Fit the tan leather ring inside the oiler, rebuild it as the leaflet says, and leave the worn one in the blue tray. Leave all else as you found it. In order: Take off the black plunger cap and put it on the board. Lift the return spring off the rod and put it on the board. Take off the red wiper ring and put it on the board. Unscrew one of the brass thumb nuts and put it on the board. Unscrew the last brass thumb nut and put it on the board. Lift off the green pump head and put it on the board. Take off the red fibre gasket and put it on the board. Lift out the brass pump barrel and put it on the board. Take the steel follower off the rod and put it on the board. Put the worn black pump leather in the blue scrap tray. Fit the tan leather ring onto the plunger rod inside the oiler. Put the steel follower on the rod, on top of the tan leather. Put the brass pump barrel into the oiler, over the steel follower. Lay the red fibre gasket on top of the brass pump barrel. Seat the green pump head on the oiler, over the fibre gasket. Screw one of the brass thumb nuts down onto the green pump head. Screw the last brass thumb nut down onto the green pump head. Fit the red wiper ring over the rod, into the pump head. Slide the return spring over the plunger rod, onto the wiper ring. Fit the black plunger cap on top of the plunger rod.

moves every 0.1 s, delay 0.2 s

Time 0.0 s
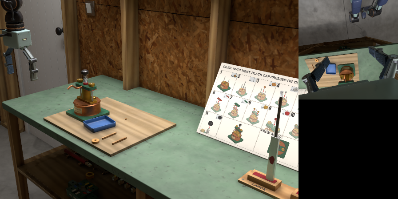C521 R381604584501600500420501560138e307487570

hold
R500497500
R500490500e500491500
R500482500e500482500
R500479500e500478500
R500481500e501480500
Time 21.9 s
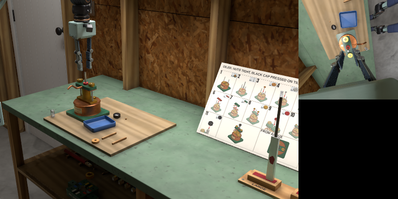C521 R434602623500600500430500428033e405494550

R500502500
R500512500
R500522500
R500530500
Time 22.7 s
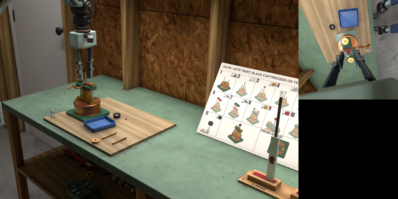C521 R434614623500600500430500428033e407498553

hold
hold
R500500500
hold
R500500500500500500466
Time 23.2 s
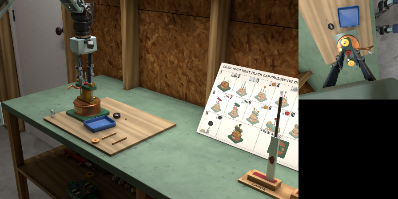C521 R434619623500600500430500428033e408500555

hold
hold
hold
hold
hold
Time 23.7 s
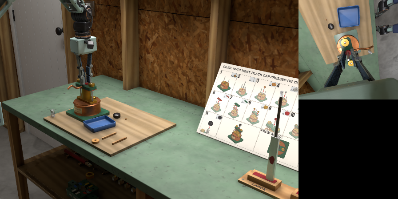C521 R434619623500600500430500428020e408499555

R500495500
R500487500
R500478500
R500473500
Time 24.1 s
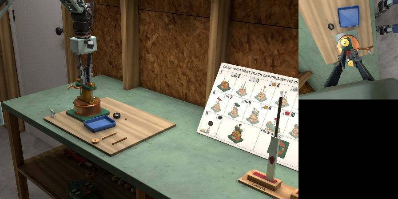C521 R434618623500600500430500428020e408499554

R501470500
R500469500
R501473506
R503480516
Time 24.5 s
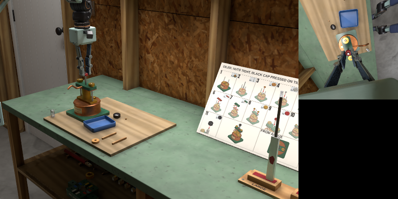C521 R435607623500600500430500428020e405495551

R505493529
R508508540
R508523543
R507534539501500500500
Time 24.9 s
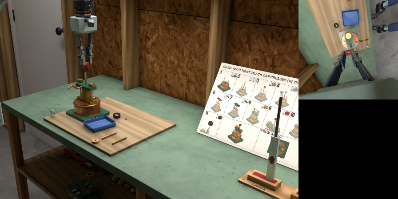C521 R436598629500600500430500428020e405496554

R506541532
R506546525
R504551520
R503553516
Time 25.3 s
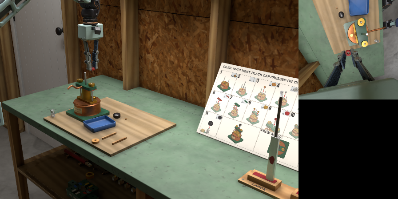C521 R439611646499600499430499428020e410513569

R502553512
R501554508
R501549505
R501543502
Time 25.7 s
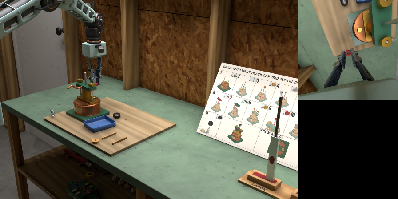C521 R440633653499600499430499428020e412530578

R501531501
R500520500
R500510500
R500504499
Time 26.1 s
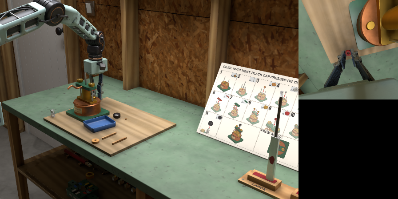C521 R440651655500600500430500428020e413542581

hold
hold
R500501499499500500513
hold
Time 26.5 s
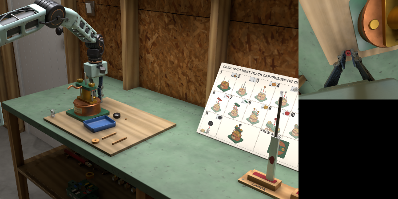C521 R440654655500600501431501428020e413543582

hold
hold
hold
hold
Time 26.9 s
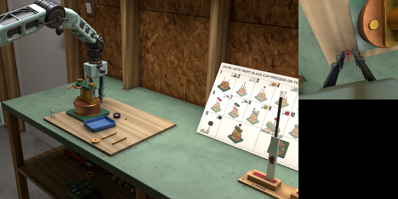C521 R440654654500600500430500428033e413543582

R500488500
R500475500
R500461499e502476490
R500455497500501501500e501472488
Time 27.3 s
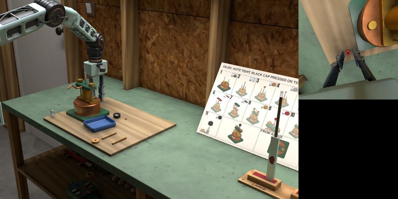C521 R441651655500600500430500428033e412542582

R501460496500504501500e499475490
R500470495500509500500
R500479495499522500500
R501480495499536500500
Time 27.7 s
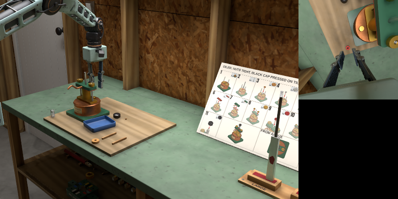C521 R440634653500600501427500431033e413531577

R500480494499547501500
R500480493499551500500
R500480492499553500500
R499481491499554500500
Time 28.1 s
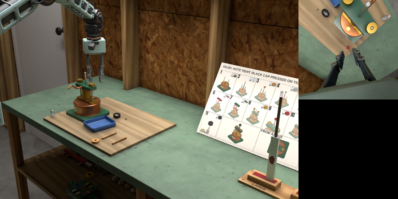C521 R441625651500600501402500481033e409523576

R500481490499553500500
R501482489499554500500
R501482488499554501500
R501484488499552501500
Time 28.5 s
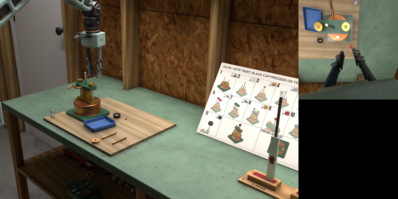C521 R441616647500600501418500557033e404515574

R500485486499552500500
R500485485499553500500
R500485484499553500500
R501487483498553500500
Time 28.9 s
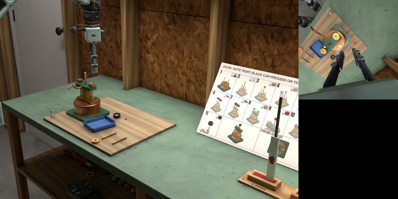C521 R441609641500600501483499599033e398508572

R501489483498552500500
R501490482499553500500
R501491481499553500500
R501492480499554500500
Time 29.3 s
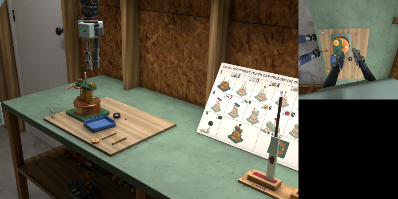C521 R441604634500600500558500581033e392502570

R500494480499553500500
R501496480499552500500
R501498480499551500500
R501500479499549500500
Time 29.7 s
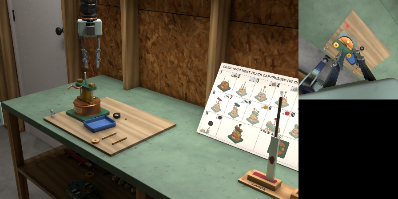C521 R441600625500600501599500515033e385497568

R501504481499538500500
R501507486499524500500
R501505492499512500500
R500502497499504500500
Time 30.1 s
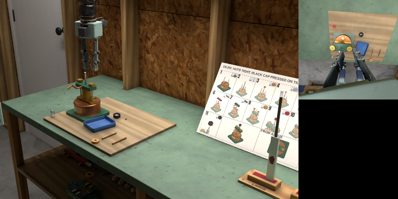C521 R442601617500600501588501453033e381494566

hold
hold
R500505501500502500500
R500510501500505500500
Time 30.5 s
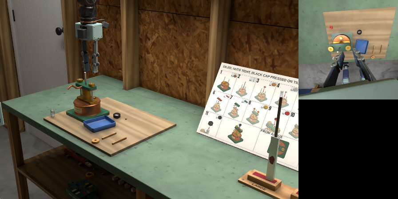C521 R442602615500600500585500447033e380494567

R500514501500508500500
R500514501500510500500
R500513500500509500500
R499514499500506500500
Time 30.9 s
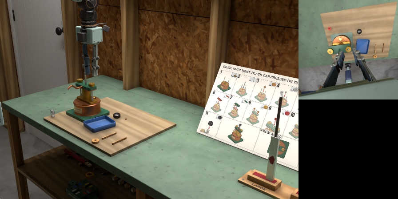C521 R442607616500600500579500439033e380496568

R499518500
R500521501
R500519500
R500513500
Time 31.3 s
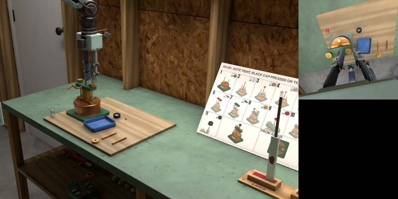C521 R442614616500600500575500434033e381498571

R500506499
hold
hold
hold
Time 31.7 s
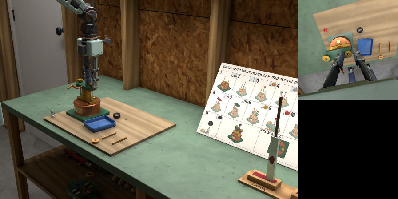C521 R442618616500600500575500434033e382501573

R500500500500500500467
hold
hold
R500500500
hold
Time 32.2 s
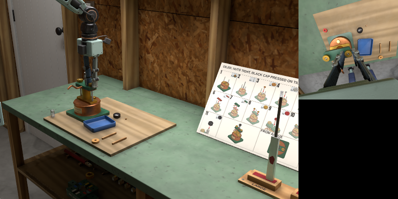C521 R442618616500600500575500434026e382501573

hold
R500500500500497500500e503498497
R500500500500478500500
R500500500500457500500
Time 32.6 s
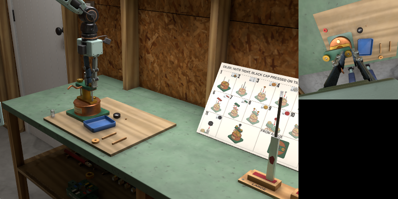C521 R442618616500600500575500434025e382501573

R500500500501448500500
R500500500501446500500
R500500500501446501500
R500500500501447501500
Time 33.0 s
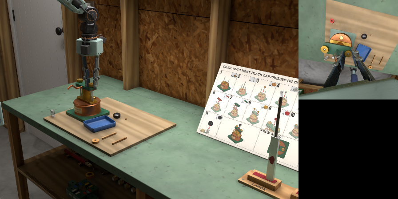C521 R442618616500600500598500480025e386499570

R500500500501446501500
R500500500501446501500
R500500500501447501500
R500499501501447501500
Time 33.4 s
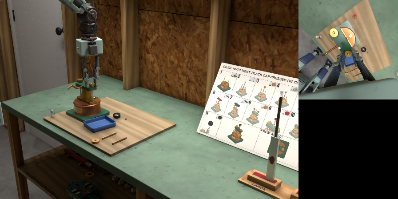C521 R442619616500600500582500558025e391497565

R501499501501447501500
R501499501501446501500
R501499501501446500500
R500499501501446500500
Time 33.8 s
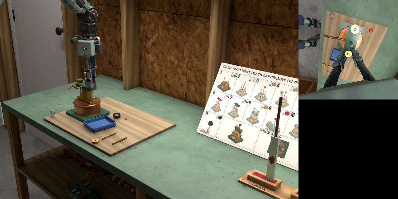C521 R442619615500600500516500599025e397497561

R501499501502447501500
R501499501502446501500
R501499501502447500500
R500499501502446500500e516502487
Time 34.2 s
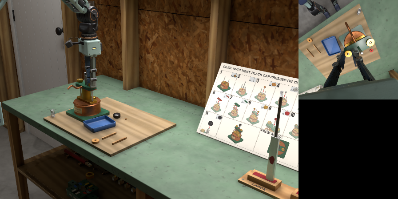C521 R442619615500600499439501579025e402497557

R500499502501446501500
R500499502501447501500
R500499502501446501500
R500498502501445501500
